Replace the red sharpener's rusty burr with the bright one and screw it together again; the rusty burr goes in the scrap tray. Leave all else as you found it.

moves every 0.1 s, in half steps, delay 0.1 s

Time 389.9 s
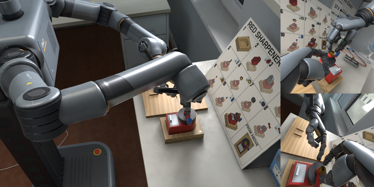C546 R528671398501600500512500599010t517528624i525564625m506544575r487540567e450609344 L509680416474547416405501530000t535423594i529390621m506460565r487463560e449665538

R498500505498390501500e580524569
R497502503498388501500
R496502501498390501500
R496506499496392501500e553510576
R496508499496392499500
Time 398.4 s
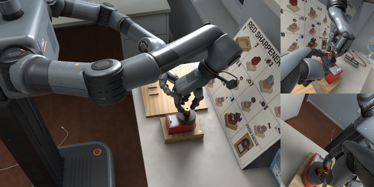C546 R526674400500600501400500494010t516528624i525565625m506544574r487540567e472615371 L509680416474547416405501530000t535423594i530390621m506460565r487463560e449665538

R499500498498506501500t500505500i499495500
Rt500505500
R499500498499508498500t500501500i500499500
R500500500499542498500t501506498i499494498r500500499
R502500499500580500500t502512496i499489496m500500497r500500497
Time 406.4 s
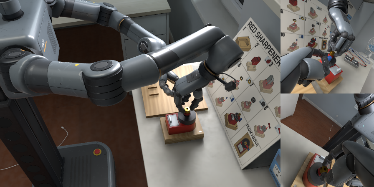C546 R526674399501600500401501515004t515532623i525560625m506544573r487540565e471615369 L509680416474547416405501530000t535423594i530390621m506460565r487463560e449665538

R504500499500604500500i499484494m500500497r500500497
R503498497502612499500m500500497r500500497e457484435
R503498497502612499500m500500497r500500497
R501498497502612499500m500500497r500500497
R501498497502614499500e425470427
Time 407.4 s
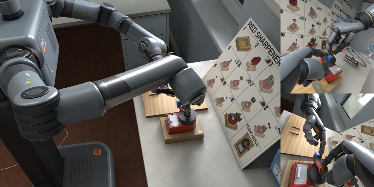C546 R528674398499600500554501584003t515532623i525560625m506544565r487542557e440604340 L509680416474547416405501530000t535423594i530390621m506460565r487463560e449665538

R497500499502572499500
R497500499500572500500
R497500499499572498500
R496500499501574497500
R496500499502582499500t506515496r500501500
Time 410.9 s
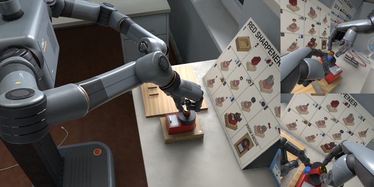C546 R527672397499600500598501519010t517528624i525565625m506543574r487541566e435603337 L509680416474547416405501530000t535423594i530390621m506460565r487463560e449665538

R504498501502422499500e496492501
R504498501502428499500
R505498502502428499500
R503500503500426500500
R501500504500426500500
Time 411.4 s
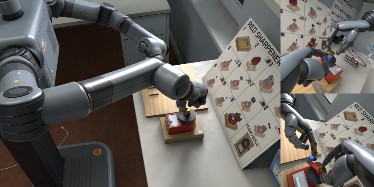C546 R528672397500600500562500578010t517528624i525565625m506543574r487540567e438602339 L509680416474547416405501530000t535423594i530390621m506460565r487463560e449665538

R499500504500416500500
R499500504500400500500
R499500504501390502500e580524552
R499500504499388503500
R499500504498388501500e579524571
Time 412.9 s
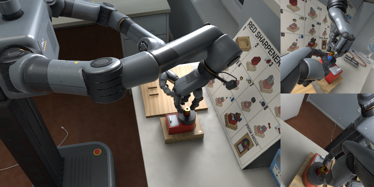C546 R526674399501600501400501494010t517528624i525565625m506543574r487540567e472613371 L509680416474547416405501530000t535423594i530390621m506460565r487463560e449665538

hold
Rt500504500i500496500
R500500500500504500500t500506500i499495500
R500500500500506500500t500506500i499495500
Rt501502499i500498499
R500500500500510500500t501508497i499492497m500500499r500500499
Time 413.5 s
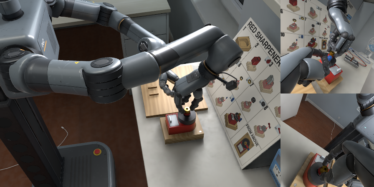C546 R526674399501600500400501497005t516531624i525562626m506543574r487540567e472613371 L509680416474547416405501530000t535423594i530390621m506460565r487463560e449665538

R500500500500546500500t502514495i499487495m500500497r500500497
R502500499500582500500t502516495i499484494e485498471
R504500499500602500500m500500497r500500497
R504498499502608499500m500500497r500500497e464486441
R504498499502612499500t505515496m500500497r500500497
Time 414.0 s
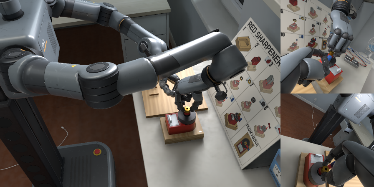C546 R527674399500600499417501556003t514533623i525560625m506544571r487540563e467612362 L509680416474547416405501530000t535423594i530390621m506460565r487463560e449665538

R503498497502612499500m500500497r500500497
R503498497502612499500e427472427
R502498495502612499500m500500497r500501497
R501498496501610497500
R500500494501606497500
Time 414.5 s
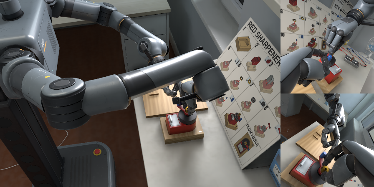C546 R528674398499600499507501600003t515533623i525561625m506544566r487541558e448606344 L509680416474547416405501530000t535423594i530390621m506460565r487463560e449665538

R499500496501592497500m500501498r500501499e438474469
R499500496502578499500
R499500498502570499500
R497500499499568498500
R497500499499570498500
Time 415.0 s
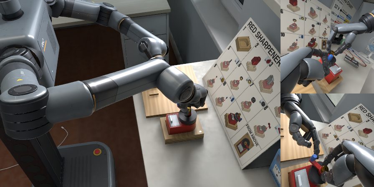C546 R528674397499600500576500565004t515533623i525561625m506545564r487542557e436602338 L509680416474547416405501530000t535423594i530390621m506460565r487463560e449665538

R497500499502570499500e490498497
R497500499502576499500
R498500501500586500500
R498500501500594500500
R496502499500602500500e552482537
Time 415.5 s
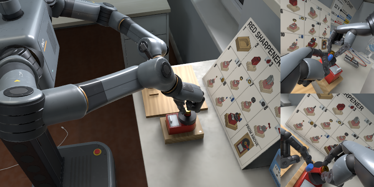C546 R527674397499600501600501497004t515533623i525561625m506545564r487542557e438602339 L509680416474547416405501530000t535423594i530390621m506460565r487463560e449665538

R496502499500610500500
R498500501498612501500
R496502501498612501500e577480578
R496502501498612501500
R497500503499612503500e563492581
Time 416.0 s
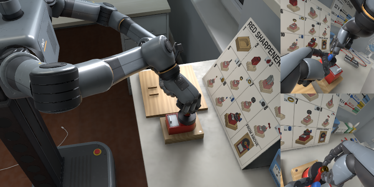C546 R526674397501600502559501419004t515533623i525561625m506545564r487542557e453597352 L509680416474547416405501530000t535423594i530390621m506460565r487463560e449665538

R497500503499604503500
R497500503499586503500t506515495r500501499
R497500503500548500500
R498500501500516500500
hold
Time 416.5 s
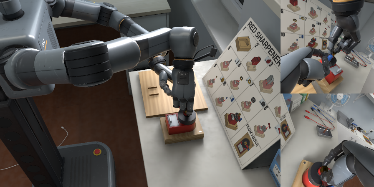C546 R526674399501600501480501402004t517532624i525560625m506545564r486543556e465598368 L509680416474547416405500530000t535423594i530390621m506460565r487463560e449665538

hold
Rt502515495i499486495
R499500498500498500500t501507498i499493498
Rt500499500i500501500
R499500498500498500500
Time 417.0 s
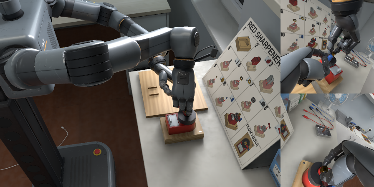C546 R526674398501600501480501402005t517531624i525561625m506545564r486543556e465598368 L509680416474547416405501530000t535423594i530390621m506460565r487463560e449665538

R500500500500492500500t500499500i500502500
R499496498500460500500t500499500i500502500e482488481
R501492496500424500500i500502500
R501490496500402500500t501499500i500501500
R499490496502394499500e441500426
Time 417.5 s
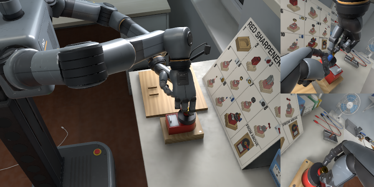C546 R526673398500600501519501402010t517528624i525564625m506545564r486543556e459596360 L509680416474547416405500530000t535423594i530390621m506460565r487463560e449665538

R501494497502390499500e431504421
R504496499501390497500m500500501r500500501
R503498501501390497500t499500500m500499505r500499505
R503498501502390499500m500499507
R502500499502394499500i500501500m500499507r500499505
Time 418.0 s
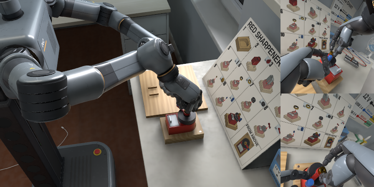C546 R526672397499600501594501465010t518528624i525564625m506544567r487542559e440600341 L509680416474547416405501530000t535423594i530390621m506460565r487463560e449665538

R504498499501400497500m500500505r500499505
R504498501501410497500m500500504r500499505e472500487
R505496502502420499500r500499503
R506496500502428499500r500499502
R504498501502432499500
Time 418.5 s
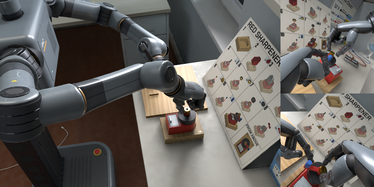C546 R527672397499600500588501547010t517528624i525565625m506543575r487541566e435601338 L509680416474547416405501530000t535423594i530390621m506460565r487463560e449665538

R503500501500430500500e525508510
R501500504500428500500e533520509
R501500504500420500500e545530513
R499500504501404502500
R500500506501392502500
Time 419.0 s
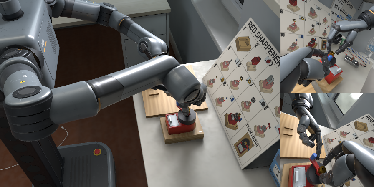C546 R528672398500600500536500593010t517528624i525565625m506543575r487540567e445606342 L509680416474547416405501530000t535423594i530390621m506460565r487463560e449665538

R500498506500390500500
R498500505498390501500e579524565
R495500504498390501500
R497500503498390501500e567518578
R496504501496390501500e556514578
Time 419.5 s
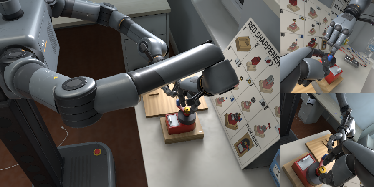C546 R527672399502600501439500579010t517528624i525565625m506543575r487540567e465613358 L509680416474547416405501530000t535423594i530390621m506460565r487463560e449665538

R496504499496390501500e546506573
R495504498496390499500
R495506498496394499500e519500540
R495508498496398499500e513488531
R497506497496426499500e504484518
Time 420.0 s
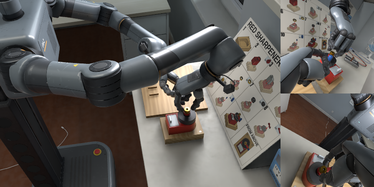C546 R526674399501600502400501491010t517528624i525565625m506543575r487540567e472613371 L509680416474547416405501530000t535423594i530390621m506460565r487463560e449665538

R499502498496466499500
hold
hold
hold
hold
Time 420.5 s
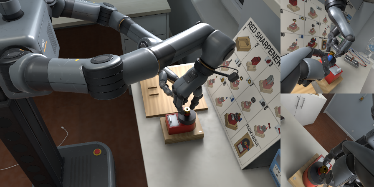C546 R526674399501600501406501467010t517528624i525565625m506543575r487540567e472612372 L509680416474547416405501530000t535423594i530390621m506460565r487463560e449665538

R499500498500502500500t500504500i500497500
R499500498500504500500t500506500i500496500
R499500498500504500500t500506500i500495500
R500500500500510500500t500501499i500495500
R500500500500544500500t501509497i500493497m500500499r500500499
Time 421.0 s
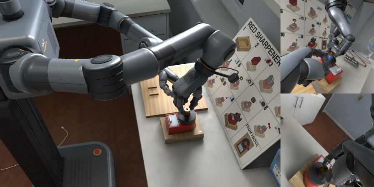C546 R526674399501600500404501472006t517530624i525561625m506543575r487540567e472612372 L509680416474547416405501530000t535423594i530390621m506460565r487463560e449665538

R501500502500580500500t502518494i499485494m500500497r500500497
R504500501500600500500t503525491i498479490e490498478
R504500499500606500500m500500497r500500497
R502498499502608499500m500500497r500500497e469488445
R502498499502610499500t507522492m500500497r500500497
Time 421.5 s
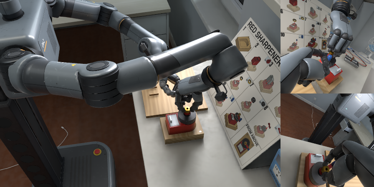C546 R527674399500600499418501557002t513534623i525560624m506543570r487540562e468612364 L509680416474547416405501530000t535423594i530390621m506460565r487463560e449665538

R504498499502610499500t508522492m500500497r500500497e444480429
R503498497502610499500
R502498495502610499500m500500497r500501497e424472430
R501498496501610497500
R501498496501604497500i498479491m500500497
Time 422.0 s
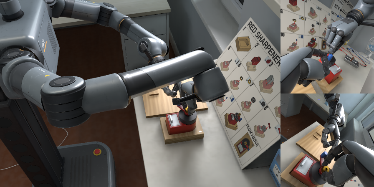C546 R528674398499600500507501600002t514533623i525560624m506544566r487541558e450605346 L509680416474547416405501530000t535423594i530390621m506460565r487463560e449665538

R501500496499596498500m500501498r500501499e434472464
R499500496499586498500
R497500499501574497500
R497500499501568497500
R497500499500566500500t508522492m500501499r500501499
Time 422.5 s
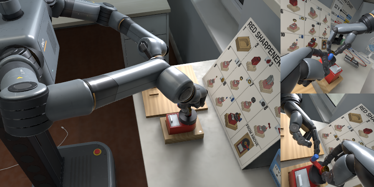C546 R528674397499600500576500566002t514533623i525560624m506544564r487542557e436601339 L509680416474547416405501530000t535423594i530390621m506460565r487463560e449665538

R496502501500566500500
R498502501500568500500
R498500501501572497500e505518496
R498500501499588498500
R497500499500604500500
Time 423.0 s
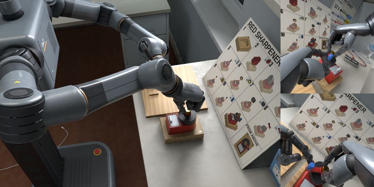C546 R527674397500600501600500502003t516533623i525560624m506545563r486543556e437603338 L509680416474547416405501530000t535423594i530390621m506460565r487463560e449665538

R498500501500610500500
R496500501500610500500
R496500501498602501500
R496500501498590501500e563486562
R496500501499578503500
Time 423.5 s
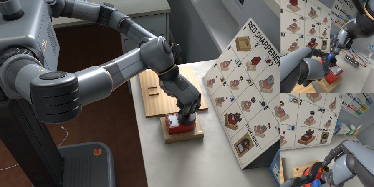C546 R526674398501600502565500424003t516533623i525560624m506545563r486543556e451602347 L509680416474547416405501530000t535423594i530390621m506460565r487463560e449665538

R496500501499570503500e543486555
R496500501499566503500
R496500501498558501500
R496502501500534500500t509523492
hold
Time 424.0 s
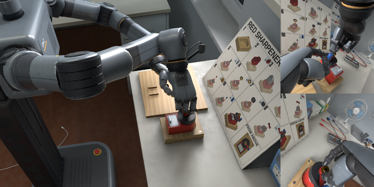C546 R526674399502600501509501400003t516533623i525559624m506545563r486543556e462600361 L509680417474547416404500530000t535423594i530389620m506460565r487463560e449665538

Li500502501
R497502497 Li500503501
hold
R499502496501492502500
R499502496500458500500e479494476
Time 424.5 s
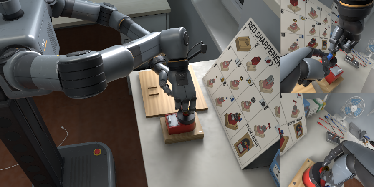C546 R526674398501600501511501401003t518533623i525559624m506545563r486543556e462600361 L509680417474547416405501530000t535423594i530390620m506460565r487463560e449665538

R498502494500424500500 L499496504
R498500494500404500500t503522491 L506482530500500500500
R500502494500396500500 L513468559501498502500
R501502496500394500500e429510432 L507462583504496505500i500499500
R499504496500394500500t501518493i498481491 L494462596505492509500
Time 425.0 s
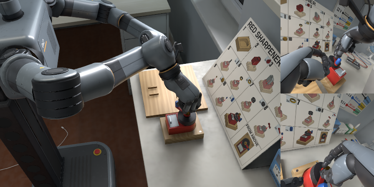C546 R527674397500600501581500441000t520543620i524553622m506545563r486543556e448601346 L511675428475548416404499528000t535423594i529391621m506460565r487463560e446662546

R497502499500392500500t499513495i499486493 L476464604507490512500
R499502498501394497500 L464466607510488516500
R501502497501404497500t497495504i500502503m500498512r500497511 L464470600510488516500e444440575
R503502497501414497500t498490504 L467476591509488514500
R503504497500420500500i500499502 L472478582509490514500
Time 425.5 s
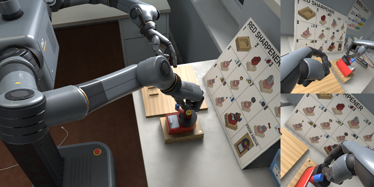C546 R527674398500600501596500528000t519543622i524556625m506543573r487540565e435604337 L503666456479552417402485516000t535423594i529391621m506460565r487463560e432648567

R502506495500438500500t498494501i499495499 L479482561506494511500
R502506493501468497500t499506498i499489495m500501499r500501499 L491492527502498506500
Rt500515495i499482491m500500497r500500497 L499500504
Rt501520492i499479489m500500497r500500497
Rt500513494i499484492m500500497r500500497
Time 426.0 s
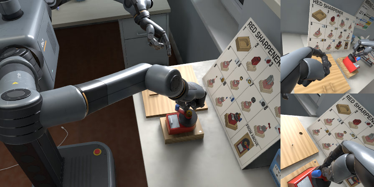C546 R527674398500600501585499553000t518544622i524552624m506544572r487540564e435603337 L500664464479553418403480512000t535423594i529391621m506460565r487463560e426644571

Rt499504498i499492496m500500497r500500497
R502500499500500500500t499496501i500499500m500500497r500500497
Ri500499500m500500497r500500497
Ri500499500m500500497r500501498
Rm500500499
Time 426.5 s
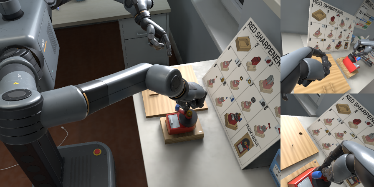C546 R527674398499600502585500553000t518542622i524554625m506544568r487541560e435603337 L500664464479553418403480513000t535423594i529391621m506460565r487463560e426644571

Rt498498500r500501500
Rm500500501r500500501
Rt498493501i500503500m500500503r500500503
Rt498486502i501510501m500500506r500499505
R501502496500498500500t498483502i501513501m500500506r500499505
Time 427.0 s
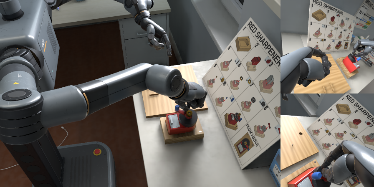C546 R527674398499600502585500553000t518538622i524558625m506544571r487541563e435603337 L500664464479553418403480512000t535423594i529391621m506460565r487463560e426644571

R501502496500496500500t499485501i501510500r500499504
Rt499489501m500500502r500500502
R500502500499500498500
R501502497499504496500t500499500
R501502496499506496500t501503500
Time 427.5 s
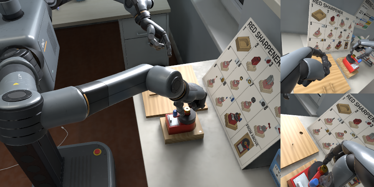C546 R527674397500600501585499553017t516522624i525568625m506544575r487540567e434604337 L500664464479553418403480513000t535423594i529391621m506460565r487463560e426644571

R501502496499504498500t501504500i500499500
hold
hold
hold
R499496504498474501500i500499500 L519510470496504495500
R501492508498448501500t500506499i499493498m500500499r500500499 L541520436495508491500
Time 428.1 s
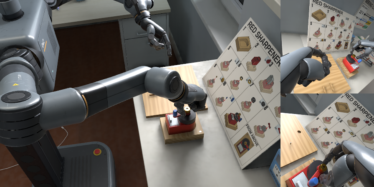C546 R527675397501600500585499553013t517526624i525567625m506544575r487540567e435604337 L501664463479553418403481513000t535423594i529391621m506460565r487463560e428646570

R505494509500438500500t500502500i500498500m500501500r500500501 L555528416494510489500
R506498504501438502500t500505499i499494499m500500499r500500499 L558530409493512488500
R501498504501438502500t500499501i500502501m500500501r500500501 L542532410493510486500
R499496504500438500500 L524528415491508488500
R498496505500438500500e543508525 L505526426494506489500
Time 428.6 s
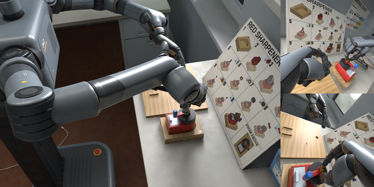C546 R528673399501600500542499591008t517529624i525563625m506544575r487540567e443605341 L513672440475549417403492524000t535423594i529391621m506460565r487463560e444659551

R499498503500438500500i500501500 L493524434495506491500
R501500502500438500500 L487524441495506491500
R501506502498438501500 L484524444495504493500
R499506503498438501500e548514538 L487518452
R499506503500442500500 L488514462499500498500
